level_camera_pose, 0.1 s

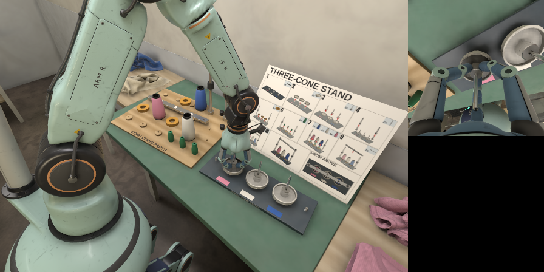R 89 567 505, 0 100 1, -10 1 -100, 16, tips 0 -16 145, 16 5 145, -11 10 145. Base. Camera 1397, -1 66 75, 100 1 0
R522642376500600501490501400016t500500500i500500500m500500500 B500500500

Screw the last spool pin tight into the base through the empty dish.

R522642376499600501490501401000t501511494i482496491m512486490
